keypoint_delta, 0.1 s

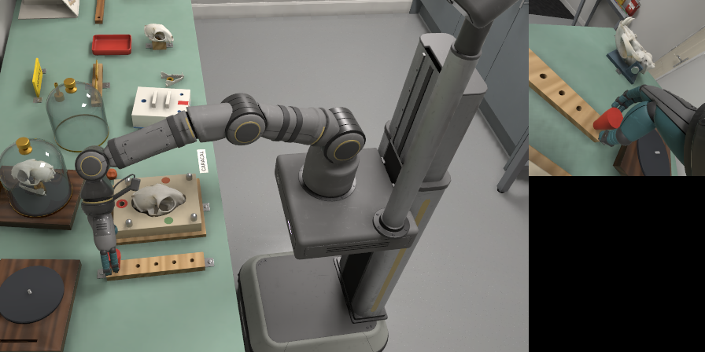R -248 1014 630, 0 100 0, 17 0 -99, 45, tips 13 11 105, 20 68 105, 5 68 105. Base. Camera 1079, 6 75 66, 100 -8 0

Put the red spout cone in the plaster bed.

R500500500502500490498500510t500505500i500495500m500495500 B500500500
